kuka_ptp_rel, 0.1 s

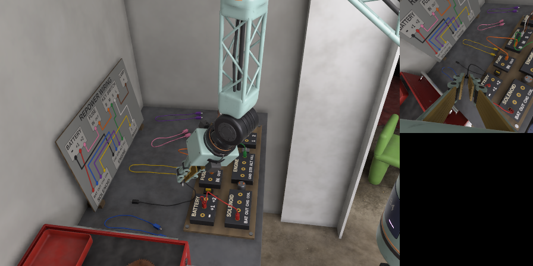R joints -4 46 132 31 -32 38, 762 -39 234, 51 -24 -83, -81 -47 -37, 13. Torso joints 332. Base. Camera 528 738 1027, 17 -77 -61, -98 -18 -6

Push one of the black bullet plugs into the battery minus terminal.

PTP_REL {A1 -3.11, A2 2.26, A3 0.98, A4 5.10, A5 -6.02, A6 -1.70}
GRIP(0.3)
